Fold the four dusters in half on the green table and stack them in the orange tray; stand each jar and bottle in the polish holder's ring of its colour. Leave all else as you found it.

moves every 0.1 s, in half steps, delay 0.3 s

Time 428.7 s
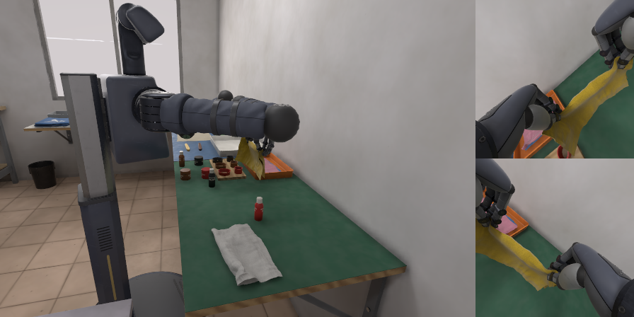C519 R524575489503600506593495538000t516540625i522553626m503546625r487547622l472549609e524529399 L512575531505600497401505489000t514456624i523448626m502450626r487453622l472451609e432574569

Re499520502 Le518516501
Re499520502 Le518516501
Re499520502 Le519516499
Re499522502 Le519516499
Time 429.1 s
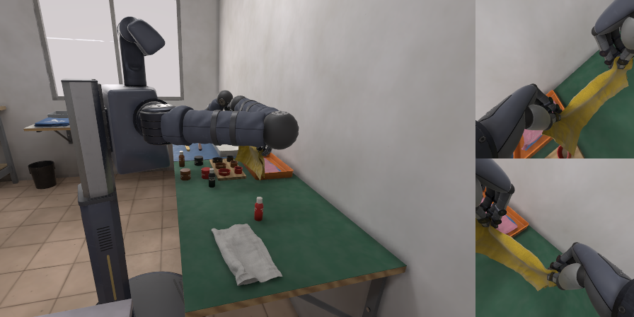C519 R524575489503600506593495538000t516540625i522553626m503546625r487547622l472549609e524534399 L512575531506600497401505489000t514456624i523448626m502450626r487453622l472451609e436578569

Re499522502 Le517516498
Re499518502 L500500500e514514499
R500502500e499514502 Le512510500
Re499512502 Le509508501
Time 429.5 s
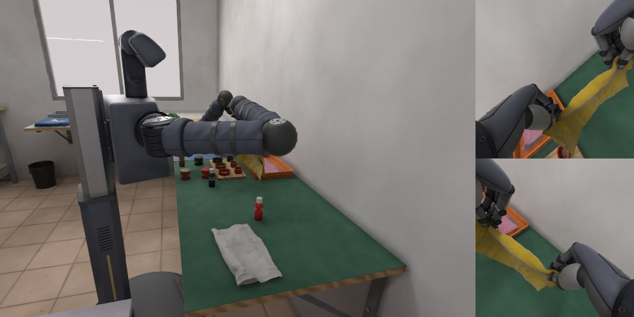C519 R524575489503600506592495538000t516540625i522553626m503546625r487547622l472549609e524539400 L512575531506600497401505489000t514456624i523448626m502450626r487453622l472451609e440582569

hold
Re500510500 Le505506499
hold
Re500506500 Le503506499
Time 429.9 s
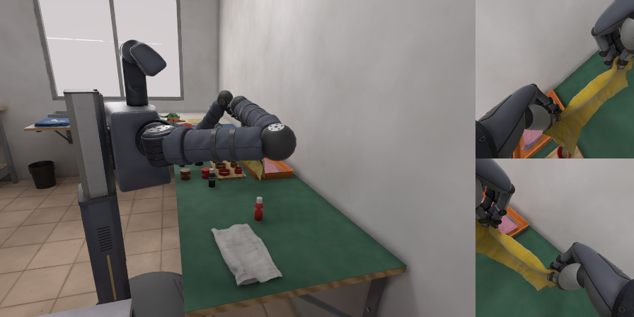C519 R524575489503600506592495538000t516540625i522553626m503546625r487547622l472549609e524541400 L512575531506600497401505489000t514456624i523448626m502450626r487453622l472451609e442583569

L500502500
hold
hold
hold
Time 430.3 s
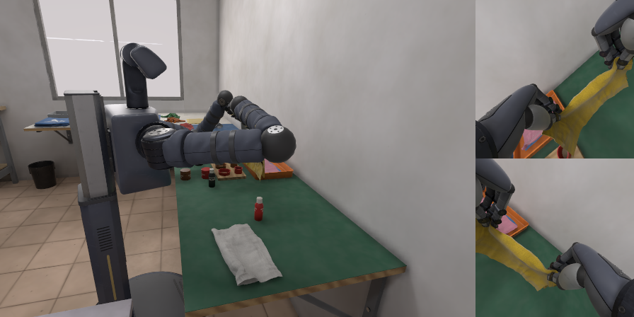C519 R524576489503600506593495538000t516540625i522553626m503546625r487547622l472549609e524543400 L512575531506600497401505489000t514456624i523448626m502450626r487453622l472451609e443584568

L499500502
hold
hold
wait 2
R495500513 L495500513e489490519
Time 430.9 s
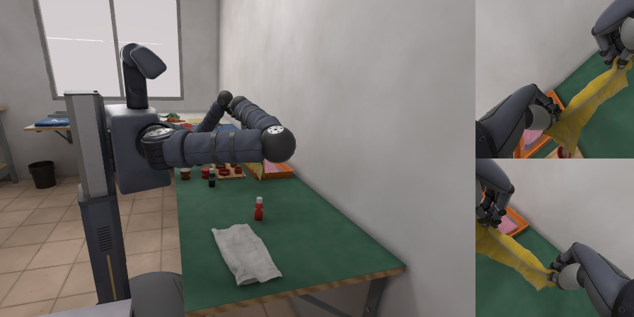C519 R524576489503600506592495538000t516540625i522553626m503546625r487547622l472549609e524543400 L512575531506600497401505489000t514456624i523448626m502450626r487453622l472451609e443584568

R488500528498498499500 L489500531e473484538
R486500540 L485500542500498500500e465480544
R484502546500498500500 L483502545e460482544
R483502548 L483502548500498500500e459492538
R484502551501498498500 L485500554
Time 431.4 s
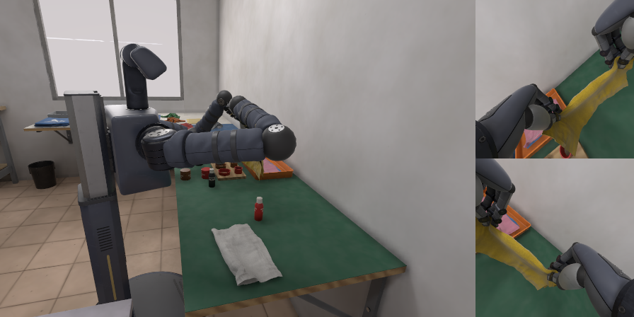C519 R522576494503600505592495539000t516540625i522553626m503546625r487547622l472549609e525542407 L510575537505600497401505488000t514456624i523448626m502450626r487453622l472451609e438581575

R485502556 L484502558500498500500
R485504561500498500500 L485504561
R486504564500496500500 L486504564500498500500
R488504565500496500500 L488504567500496500500
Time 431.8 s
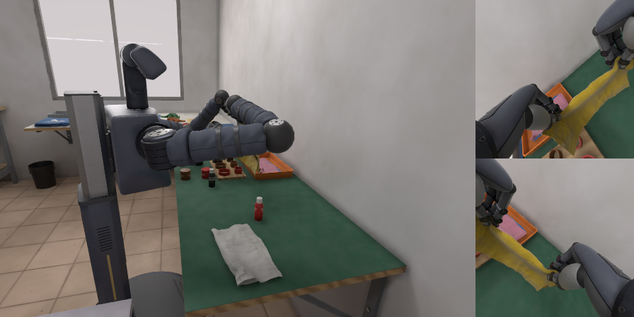C519 R518576508504600505592495540000t516540625i522553626m503546625r487547622l472549609e526541420 L506576550506600497401505487000t514456624i523448626m502450626r487453622l472451609e429580582

R491504567 L492504569
R493506570500496500500e489494563 L493506570500498500500
R496508574 L496506574500496500500
R497506577500496500500 L495508576500494500500
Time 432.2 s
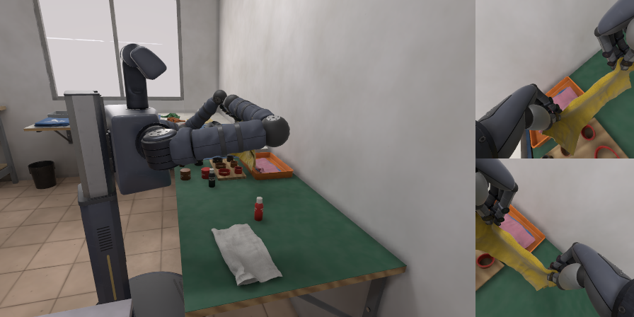C519 R516577520503600505591495542000t516540625i522553626m503546625r487547622l472549609e525541434 L504577563506600497401505485000t514456624i523448626m502450626r487453622l472451609e421581586

R496508574500494500500 L495510576
R498512571 L497512572499496502500
R500514563502496501500 L499512564
R501516554 L503512555502496501500
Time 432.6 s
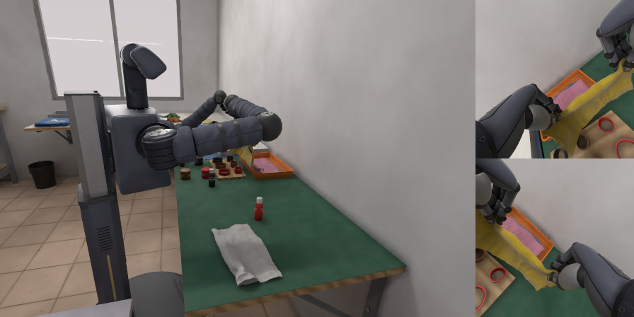C519 R515579537503600504589496545000t516540625i522553626m503546625r487547622l472549609e521541449 L503579579506600497402505482000t514456624i523448626m502450626r487453622l472451609e415581589

R505518542 L505516542502498501500
R513520533499500502500e488506525 L510520534
R524524526e492508518 L520526528499500502500
R531528523e496514511 L531530523
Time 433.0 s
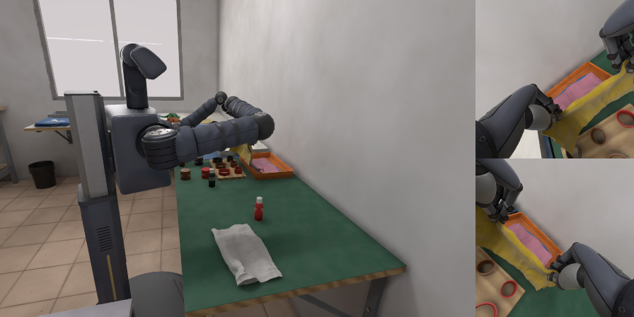C519 R515583551502600504588497547000t516540625i522553626m503546625r487547622l472549609e517543459 L504582593504600497402504480000t514456624i523448626m502450626r487453622l472451609e413580590

R534530518501500503500 L534528518
R531526511 L530524513502500501500
R518514506 L517512507
L503502502
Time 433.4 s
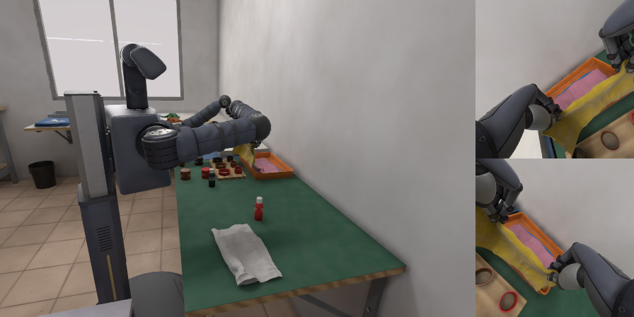C519 R522589556500600504589499546000t516540625i522553626m503546625r487547622l472549609e516546462 L510589598503600496402502480000t514456624i523448626m502450626r487453622l472451609e416581589

hold
hold
L500500500
hold
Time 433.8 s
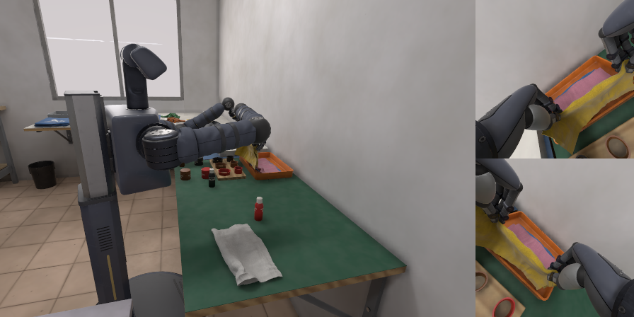C519 R523590556500600504589498547000t516540625i522553626m503546625r487547622l472549609e516547462 L511590598503600497402502480000t514456624i523448626m502450626r487453622l472451609e418581588

hold
hold
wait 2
R506502501 L506502501
R511506502 L511506502
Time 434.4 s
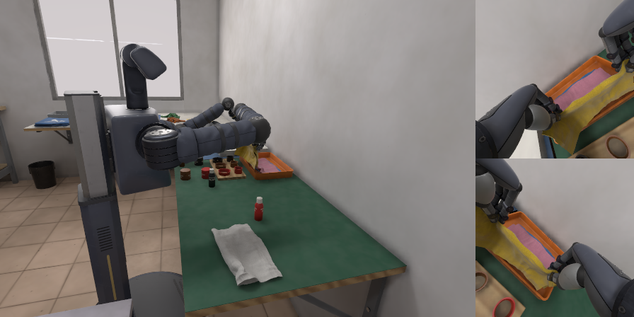C519 R523590556500600504589498546000t516540625i522553626m503546625r487547622l472549609e516547462 L511590598503600497402502480000t514456624i523448626m502450626r487453622l472451609e417581588

R514510504 L514508504
R517510503 L516508505
R517510503 L516510505
R517510503 L518510506
